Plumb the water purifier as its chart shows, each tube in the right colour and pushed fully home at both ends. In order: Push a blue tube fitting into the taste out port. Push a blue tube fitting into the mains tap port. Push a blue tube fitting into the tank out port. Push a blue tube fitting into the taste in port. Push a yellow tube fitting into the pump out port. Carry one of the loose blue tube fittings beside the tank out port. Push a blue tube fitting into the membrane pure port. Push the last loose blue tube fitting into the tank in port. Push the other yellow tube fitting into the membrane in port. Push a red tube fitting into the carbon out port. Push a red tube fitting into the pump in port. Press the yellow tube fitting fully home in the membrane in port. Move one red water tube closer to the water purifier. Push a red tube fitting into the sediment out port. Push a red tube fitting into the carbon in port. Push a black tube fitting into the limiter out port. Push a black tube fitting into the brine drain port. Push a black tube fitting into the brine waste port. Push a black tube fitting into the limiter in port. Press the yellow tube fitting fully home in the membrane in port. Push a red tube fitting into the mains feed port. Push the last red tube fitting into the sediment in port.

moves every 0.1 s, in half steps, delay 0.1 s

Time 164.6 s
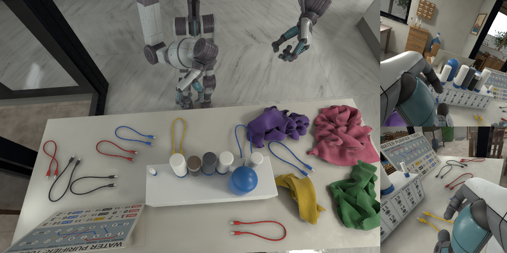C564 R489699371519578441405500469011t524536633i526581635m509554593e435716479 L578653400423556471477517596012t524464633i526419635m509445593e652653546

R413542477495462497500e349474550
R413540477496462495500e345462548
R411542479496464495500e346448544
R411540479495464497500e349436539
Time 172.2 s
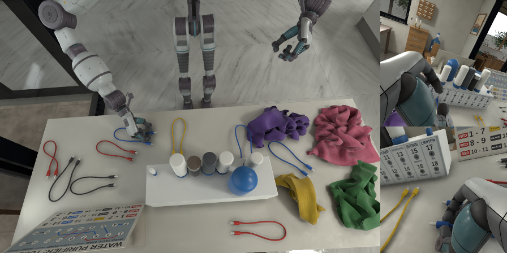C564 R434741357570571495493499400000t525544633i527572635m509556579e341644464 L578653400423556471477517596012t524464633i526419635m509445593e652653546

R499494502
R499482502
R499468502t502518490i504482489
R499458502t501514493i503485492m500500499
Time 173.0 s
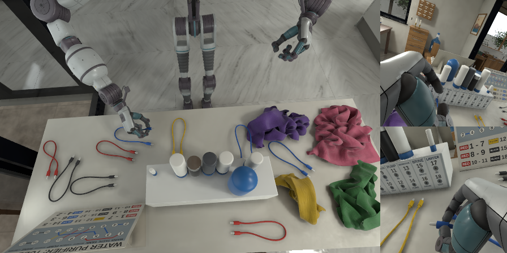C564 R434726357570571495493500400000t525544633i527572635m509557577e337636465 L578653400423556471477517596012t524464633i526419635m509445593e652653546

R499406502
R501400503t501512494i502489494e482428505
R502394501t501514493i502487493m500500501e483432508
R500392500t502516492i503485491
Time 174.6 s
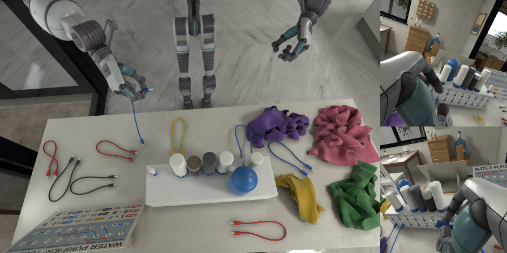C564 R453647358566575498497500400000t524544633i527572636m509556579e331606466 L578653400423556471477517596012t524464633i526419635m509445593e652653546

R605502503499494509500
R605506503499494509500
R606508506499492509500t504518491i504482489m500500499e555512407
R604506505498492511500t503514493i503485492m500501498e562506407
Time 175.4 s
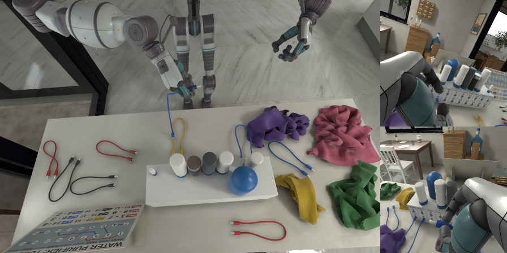C564 R497649360555584504509500400000t525544633i527572636m509557577e357612425 L578653400423556471477517596012t524464633i526419635m509445593e652653546

R559506505501496506500e549506450
R551500502498496503500e542502460
R539502502498498503500
R529502502
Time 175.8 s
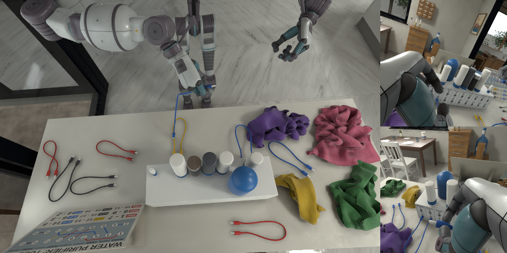C564 R508650361552585506511500401000t525544633i527572636m509556578e364613417 L578653400423556471477517596012t524464633i526419635m509445593e652653546

R518508502499502502500
R509514501499506502500
R508522503500512500500
R508528503500514500500
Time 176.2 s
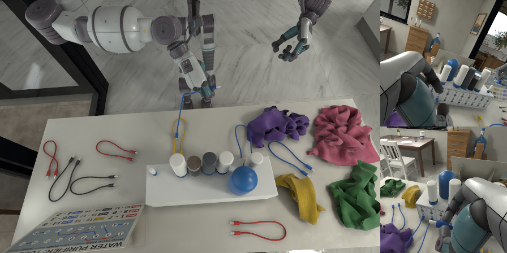C564 R511652361551586503506500400000t525544633i527572636m509556578e370615413 L578653400423556471477517596012t524464633i526419635m509445593e652653546

R509534504500518500500t502511495i502489494m500500501
R512540503499522502500t502510496i502490495
R516548505499526502500t502511495i502489494e534532481
R518554505500528500500t502513494i503487493e539536480
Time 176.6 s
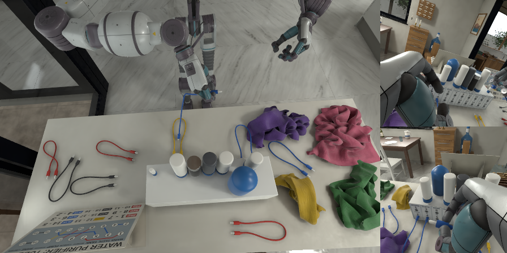C564 R513660361551586497494500400000t525544633i527572636m509556579e373620411 L578653400423556471477517596012t524464633i526419635m509445593e652653546

R521560504500530500500t502515492i503485491e550546478
R522566502499534502500t503517491i504483490e561554475
R527570498499536502500t503519489i504481488e571558474
R531568492499538502500t504521488i505479487e578558474
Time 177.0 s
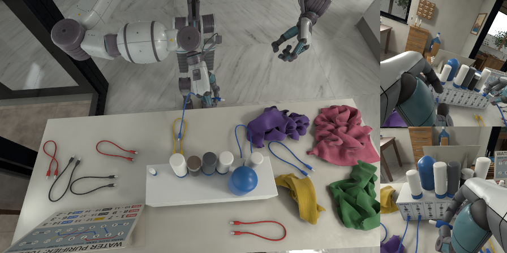C564 R518674361549586483468500405000t525544633i527572636m509556579e386632406 L578653400423556471477517596012t524464633i526419635m509445593e652653546

R536568485499538502500e587558475
R540566478499538502500t503521488e593554477
R545566467499538502500e599552478
R549562458499538502500e605548482
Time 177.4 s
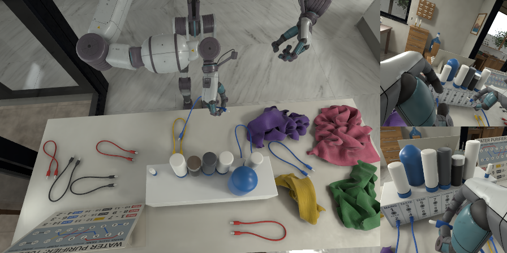C564 R526688355543586471443500418000t525544633i527571636m509556579e405644401 L578653400423556471477517596012t524464633i526419635m509445593e652653546

R546558454502538501500e603544488
R542550453501538498500e595538492
R531546458503536495500
R521544464504536493500
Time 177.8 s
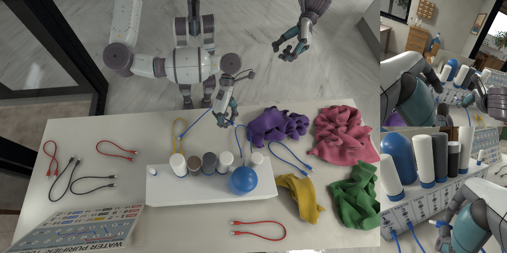C564 R534699347536586463425502434000t525544633i527571636m509556579e421651400 L578653400423556471477517596012t524464633i526419635m509445593e652653546

R511538469504536493500
R506534473505536492500e551528509
R501532477505534489500e541524510
R497530479506534487500e533526512
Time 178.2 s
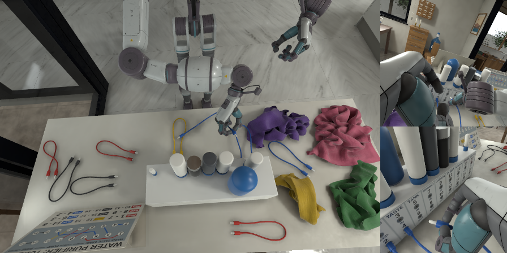C564 R536707340531585458411510456000t525544633i527571636m509556579e434658401 L578653400423556471477517596012t524464633i526419635m509445593e652653546

R493534481506534487500e529530514
R493536481504532486500e528528516
R494542480503530488500e527526517
R494548480500528488500e527526517
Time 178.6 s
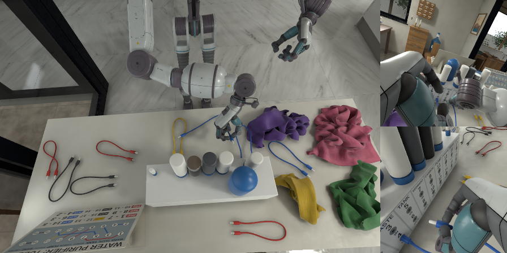C564 R534714335529584454405521479000t525544633i527571636m509556579e440664404 L578653400423556471477517596012t524464633i526419635m509445593e652653546

R496556481501522491500e524526515
R496556481500516493500e520522513
R500550486
R500546488498504499500
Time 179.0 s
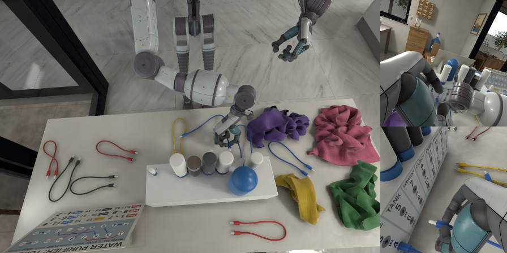C564 R534726331527583450404527494000t525544633i527571636m509556579e445669408 L578653400423556471477517596012t524464633i526419635m509445593e652653546

R498538492
R500530496
R501514498
Rt503518491i504482489m500500499
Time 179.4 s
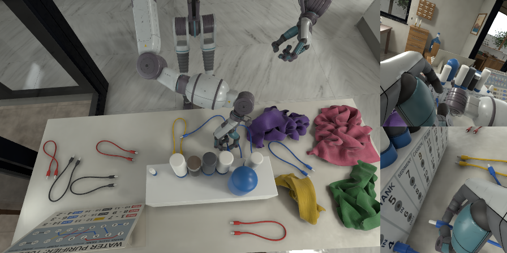C564 R534734329526582450404527494000t525544633i527571636m509556579e448672410 L578653400423556471477517596012t524464633i526419635m509445593e652653546

Rt502514493i503485491m500501498
Rt501510496i502489494
hold
R500500496m500500501
